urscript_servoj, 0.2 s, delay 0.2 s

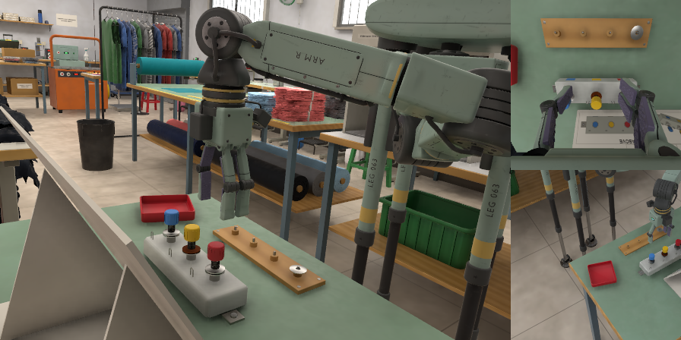R joints -32 104 76 101 73 100 123, 677 -172 924, 0 0 -100, 27 96 0, 77. Torso joints 579. Camera 1133 233 1143, -77 -58 -27, -61 79 7
servoj([-0.5531, 1.8216, 1.3296, 1.7578, 1.2721, 1.7536, 2.1512])
rq_move(91)
set_torso([0.579])

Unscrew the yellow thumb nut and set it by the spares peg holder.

servoj([-0.4767, 1.7874, 1.3972, 1.6140, 1.3456, 1.7249, 2.2397])
rq_move(180)
